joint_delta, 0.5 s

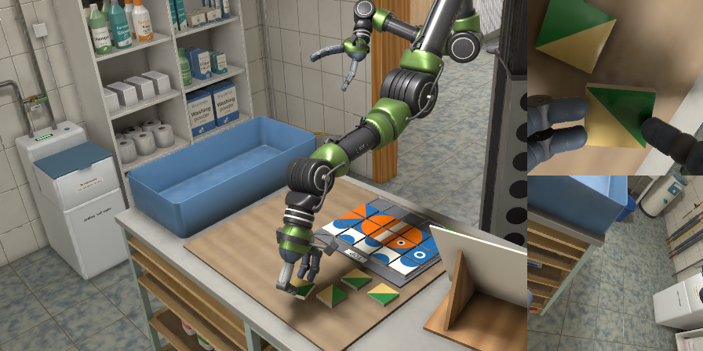R joints 17 -17 129 44 -111 0, 446 -161 196, 73 46 -50, 68 -45 58, 126, tips 0 -75 146, 12 74 147, -12 74 147. L joints 53 33 53 -14 -46 -159, 457 752 46, 1 2 -100, 37 93 2, 36, tips 0 27 129, 12 -26 131, -12 -26 131. Torso joints 784. Base. Camera 306 1659 815, 19 -86 -48, -98 -16 -10

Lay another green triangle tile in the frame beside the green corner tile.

R498500500499501501500t500500500i500500500m500500500 L495287849368280721485t500492497i500507498m500507498 B500500500
